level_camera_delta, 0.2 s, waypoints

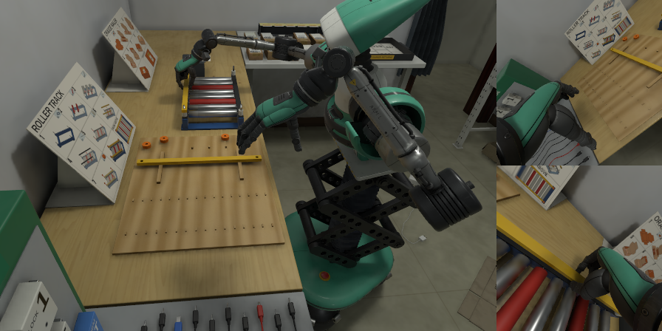R -237 623 1316, -1 100 8, -99 0 -14, 6, tips 17 32 124, 18 61 126, 6 45 63, -10 43 56, -22 42 51. L 65 408 591, 0 100 0, 100 0 -5, 96, tips 15 12 123, 21 -106 124, 4 -106 125, -13 -107 122, -28 -104 102. Base. Camera 710, 3 62 78, 100 -4 0

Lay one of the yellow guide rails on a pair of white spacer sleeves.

R500499500500500500494t500510497i500490497m500500500r500499501l500500500 L501500500 B500500500
